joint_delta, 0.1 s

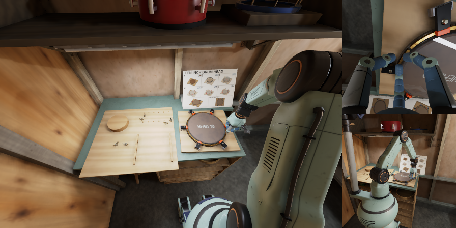R joints 26 31 106 6 36 -99, 416 -215 67, -1 1 -100, 38 93 0, 18, tips 0 -17 146, 15 9 146, -15 9 147. Torso joints 281. Base. Head -5 50. Camera 49 203 707, 64 -6 -77, -9 -100 0

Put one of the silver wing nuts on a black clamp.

R499513501502485493499t500500500i500500501m500500500 B500500500 E500500
